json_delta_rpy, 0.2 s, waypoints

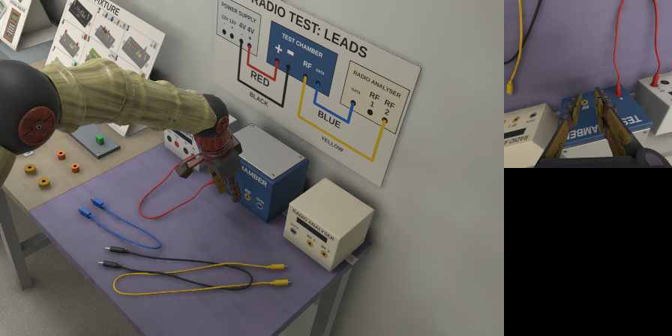R 724 123 84, 35 7 -93, 13 98 12, 28. Camera 100 -492 918, 56 50 -66, 72 -69 9

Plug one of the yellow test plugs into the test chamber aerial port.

{"arm": {"position": {"x": -9.1, "y": -49.3, "z": -1.6}, "rotation": {"roll": 1.6, "pitch": -2.4, "yaw": -6.8}, "grip": 0.23}}
